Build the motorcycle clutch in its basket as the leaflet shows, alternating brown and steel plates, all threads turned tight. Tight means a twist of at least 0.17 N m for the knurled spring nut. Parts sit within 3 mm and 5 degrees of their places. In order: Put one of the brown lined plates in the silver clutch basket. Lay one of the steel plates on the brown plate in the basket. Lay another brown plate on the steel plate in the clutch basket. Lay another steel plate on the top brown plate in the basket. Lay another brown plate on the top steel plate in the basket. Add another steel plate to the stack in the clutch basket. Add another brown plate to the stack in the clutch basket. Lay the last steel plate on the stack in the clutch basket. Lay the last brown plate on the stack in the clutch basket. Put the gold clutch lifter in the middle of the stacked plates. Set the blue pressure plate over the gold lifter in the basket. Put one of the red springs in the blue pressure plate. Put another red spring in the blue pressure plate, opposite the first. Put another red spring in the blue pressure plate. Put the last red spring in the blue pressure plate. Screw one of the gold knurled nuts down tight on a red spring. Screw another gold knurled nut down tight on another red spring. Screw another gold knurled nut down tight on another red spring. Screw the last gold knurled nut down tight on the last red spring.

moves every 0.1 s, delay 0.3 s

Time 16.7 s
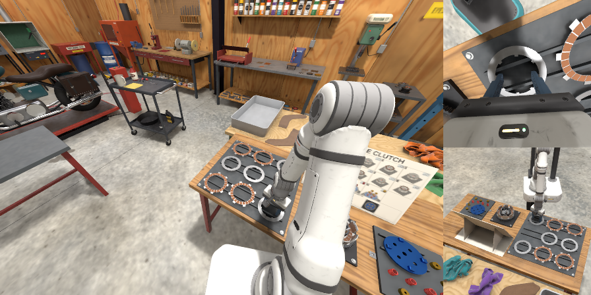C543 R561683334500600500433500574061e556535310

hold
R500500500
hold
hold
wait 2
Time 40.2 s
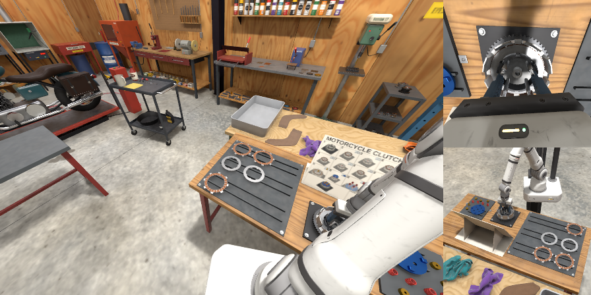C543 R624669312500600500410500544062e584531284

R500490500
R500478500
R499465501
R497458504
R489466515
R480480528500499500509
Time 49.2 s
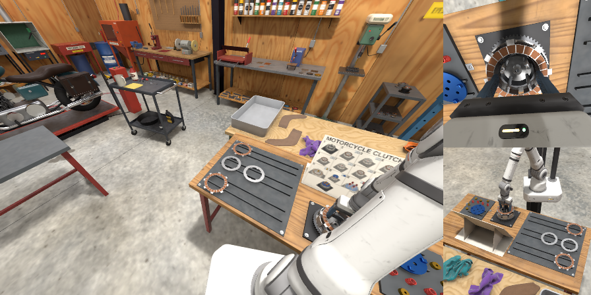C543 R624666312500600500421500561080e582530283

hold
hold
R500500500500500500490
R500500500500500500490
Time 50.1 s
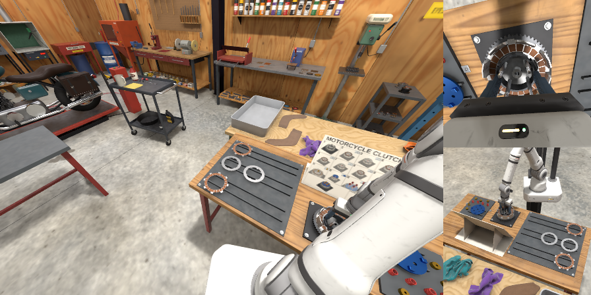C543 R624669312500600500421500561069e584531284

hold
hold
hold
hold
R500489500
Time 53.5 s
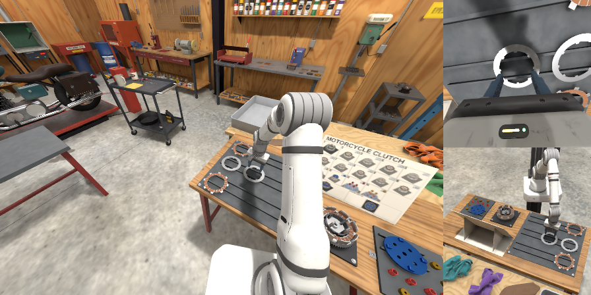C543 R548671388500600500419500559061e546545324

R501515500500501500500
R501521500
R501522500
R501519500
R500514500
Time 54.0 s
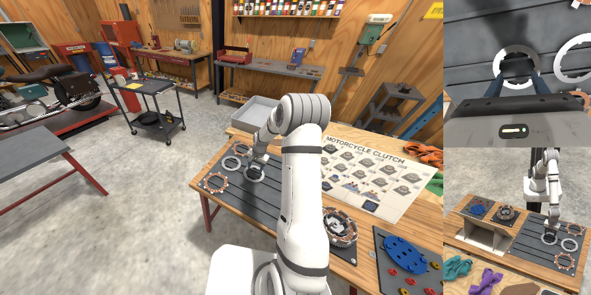C543 R548675388500600500419500559061e546548327

R500507500
hold
hold
hold
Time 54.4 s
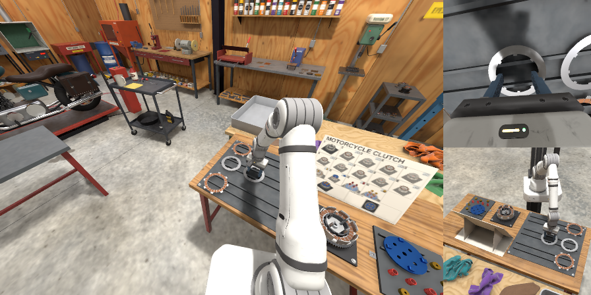C543 R548682388500600500420500559061e546551330

hold
R500500499500500500512
hold
hold
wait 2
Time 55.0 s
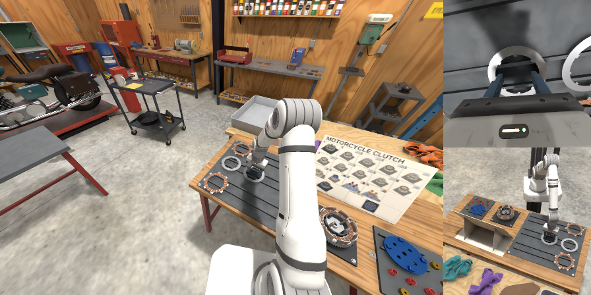C543 R548682388500600500420500559064e547551330

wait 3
R502490498
R505479495
R516474484
R527475472
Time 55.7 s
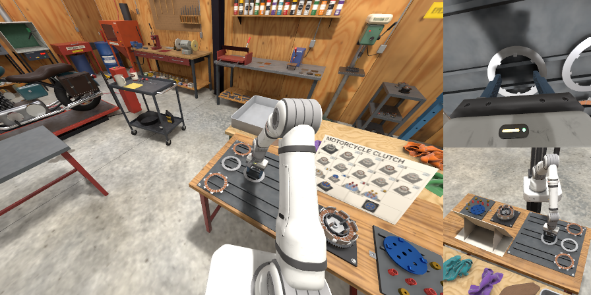C543 R549680388500600500419500559069e547550329

R535477465499499500500
R537479462
R537481462499499500500
R537481461500499500500
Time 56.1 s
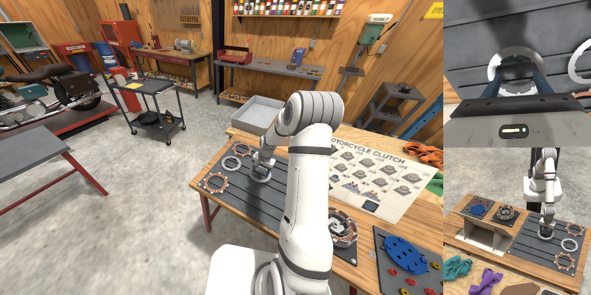C543 R558671378500600500419500559069e551541319

R538480462
R538480462500499500500
R538481462
R538482461499499499500
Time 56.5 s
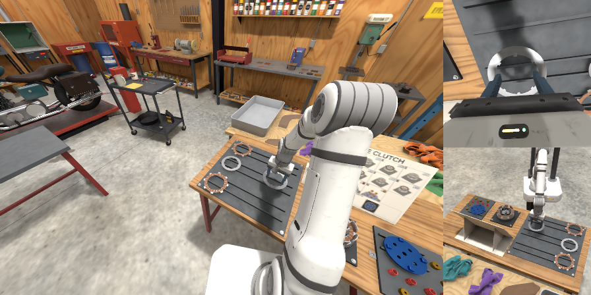C543 R574663362500600500418499558069e558532306

R538485461499499499500
R538488461
R540492460499499500500
R540495459
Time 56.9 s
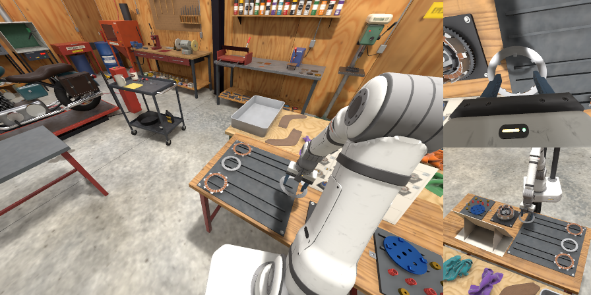C543 R590656346500600500417500556069e562526292

R540498459500499500500
R540500460
R540501461499499499500
R537502464499499499500
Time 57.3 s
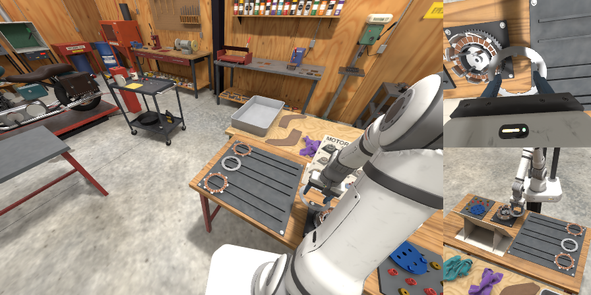C543 R607653329499600500417499555069e567524283

R529502472
R521501480
R511500490
hold
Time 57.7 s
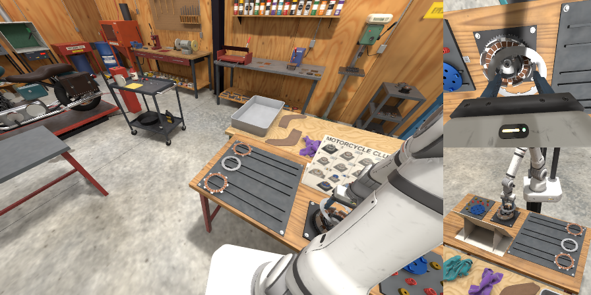C543 R622654313500600500416500554069e573525278

hold
R500500500
hold
R501505500
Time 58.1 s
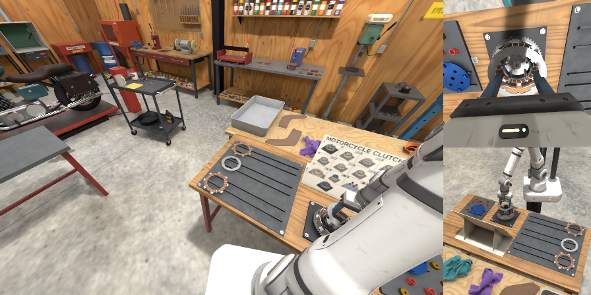C543 R624654312500600500416500554069e574525277

R500512500500499500500
R500519500
R500523500
R500522500
R500518500
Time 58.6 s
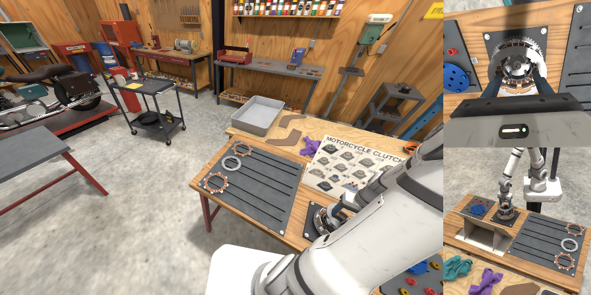C543 R624658312500600500416500554069e577527279

R500514500
R500511500
R500507500
hold
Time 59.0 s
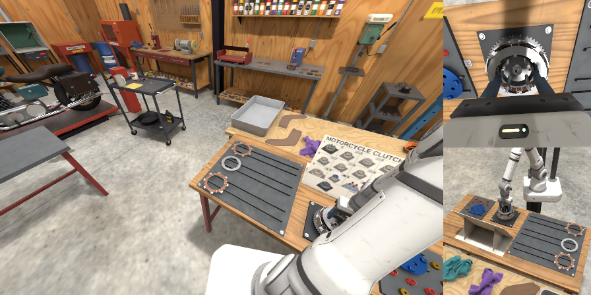C543 R624666312500600500416500554069e583530283

hold
R500500500500500500490
R500500500500500500490
R500500500500500500490
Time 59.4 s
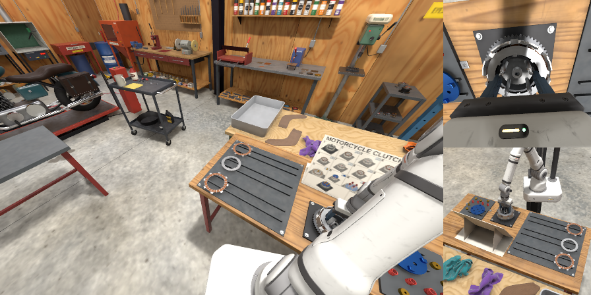C543 R624669312500600500416500554069e584531284

hold
R500499500500500500504
hold
R500500500
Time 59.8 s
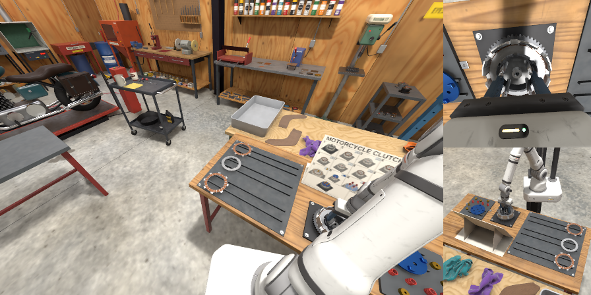C543 R624669312500600500416500554059e584531284

hold
hold
hold
hold
R500490500
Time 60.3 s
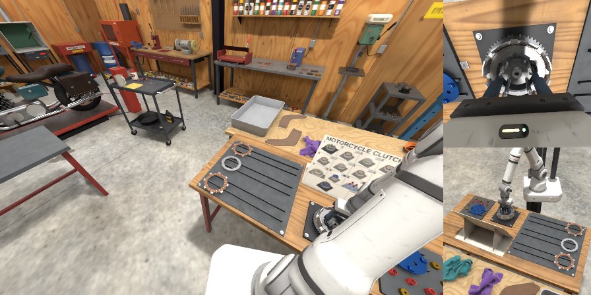C543 R624669312500600500416500554063e584531284

R500478500
R499465500
R497459501
R484466507
R470480514500499500508
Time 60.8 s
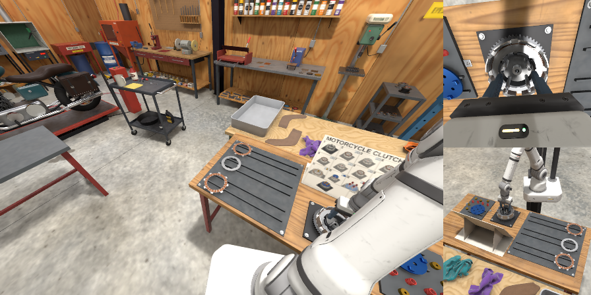C543 R624661312500600500416500554063e579527280

R459493520500498500500
R454499522500498500500
R451503522500498501500
R451505522500498501500
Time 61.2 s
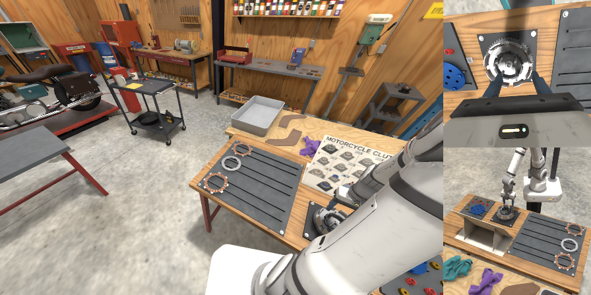C543 R613651317501600500415500553071e567523276

R451506522500498501500
R452507523500497500500
R451508523
R451509523501498501500
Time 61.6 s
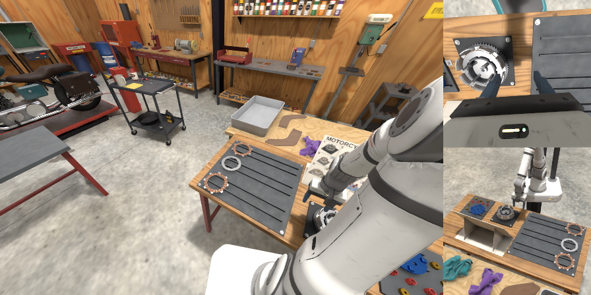C543 R593653326500600499413501550071e559522279

R451510522501498501500
R452510522501498501500
R451510523500498501500
R451509523500498501500
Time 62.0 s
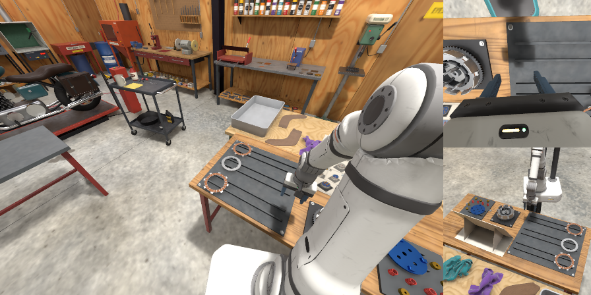C543 R572656335501600500412501547071e553522284

R451509523501498501500
R452509523501498501500
R452510523500498500500
R451510523500498500500
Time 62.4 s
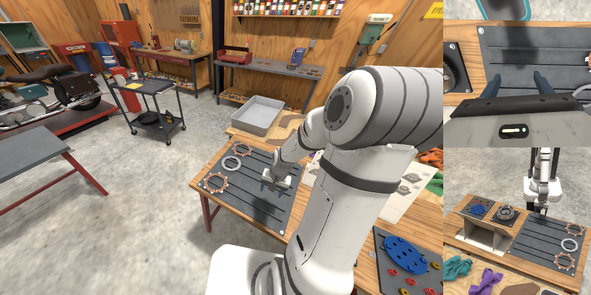C543 R552660344500600500410500544071e547524292

R451510523501498501500
R451510522501498501500
R452510523500498501500
R451510523500498501500
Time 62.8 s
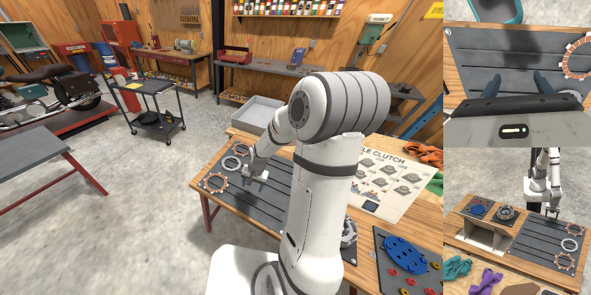C543 R529664355501600500409501541071e538529302

R452509523500498501500
R452509522501498500500
R454509521501498500500
R457508519500498501500
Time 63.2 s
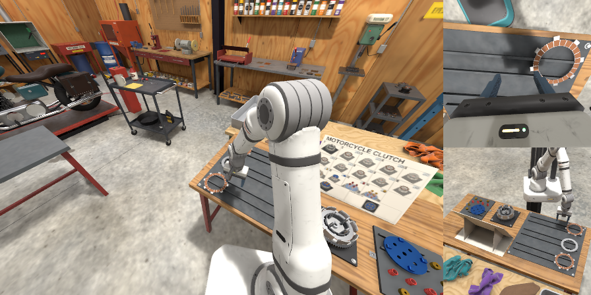C543 R511668363500600499408500539071e527535310

R467506516500498501500
R477504511
R488502505
hold
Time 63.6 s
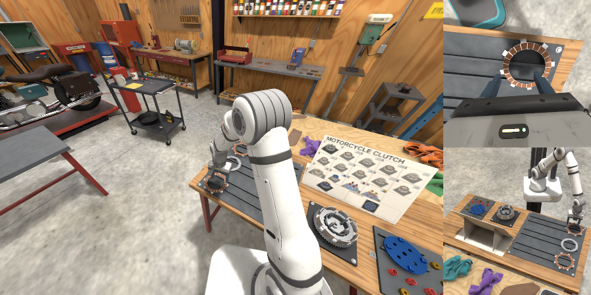C543 R494671371500600500407501536071e518542316

hold
hold
R500507500
R501514500
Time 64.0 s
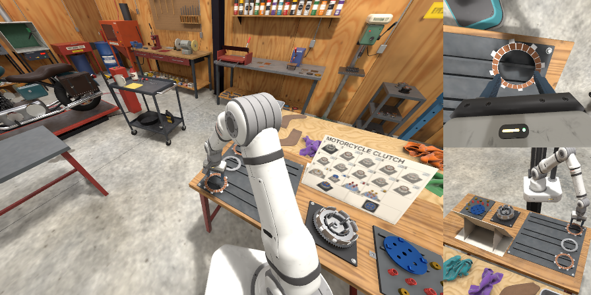C543 R491671372500600500407500536071e516543317

R501519500
R501520499500501500500
R500517499
R500513499
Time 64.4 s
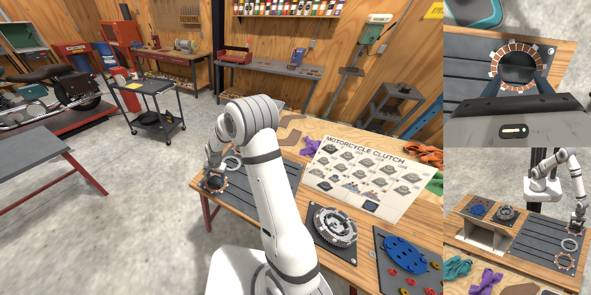C543 R491676372500600500407500536071e515545319

R500507500
hold
hold
R500501500500500500513
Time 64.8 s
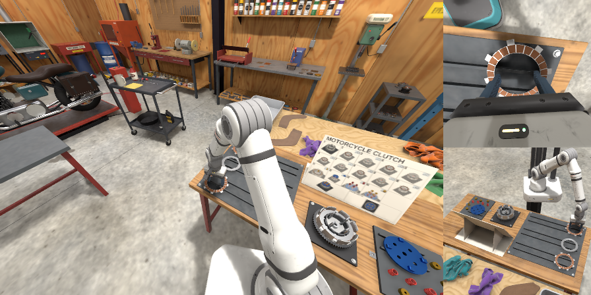C543 R491682372500600500407500537071e514548322

hold
hold
hold
hold
hold
